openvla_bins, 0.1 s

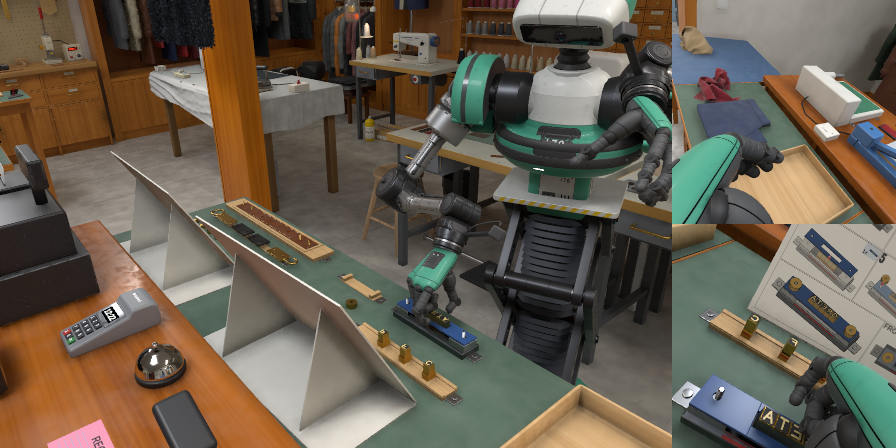R 201 188 1063, 14 95 27, -79 27 -54, 31, tips 16 16 107, 16 79 108, 6 43 73, -10 40 64, -22 40 57. L 385 -72 764, -69 72 3, -38 -40 83, 96, tips 15 12 123, 21 -106 124, 4 -106 125, -13 -107 122, -28 -104 102. Camera 1499, -5 -91 -42

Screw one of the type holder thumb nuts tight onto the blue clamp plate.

126 119 125 128 128 128 81 128 128 128 128 128 128 128 128 128 128 128 128 128 128 128 128 128 128 128 128 128 255 128 128 128 128 128 128 128 128 128 128 128 128 128 128 128
